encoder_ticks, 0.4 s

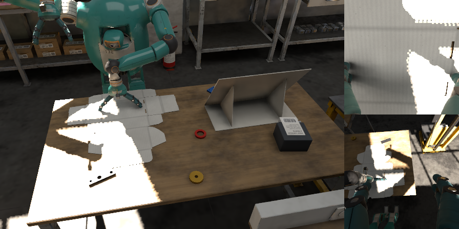R joints 147 97 -98 131 -80 81 -26, 400 -257 361, 57 0 -82, 0 -100 -1, 126, tips 0 -75 146, 12 74 147, -12 74 147. L joints 88 27 -77 85 -108 82 -14, 490 -11 -2, 14 2 -99, -1 -100 -2, 126, tips 0 102 125, 12 -102 129, -12 -102 128. Torso joints 471. Base. Camera 1594 70 902, -74 13 -66, 17 99 0
3721,3152,938,3543,1137,2967,1748,126,0,-75,146,12,74,147,-12,74,147,3045,2353,1175,3011,818,2983,1890,126,0,102,125,12,-102,129,-12,-102,128,471,0,0,2048

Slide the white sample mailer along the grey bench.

3724,3152,939,3544,1137,2968,1749,126,0,-75,146,12,74,147,-12,74,147,3081,2371,1198,3041,853,3022,1896,126,0,100,126,12,-102,129,-12,-95,133,471,0,0,2048
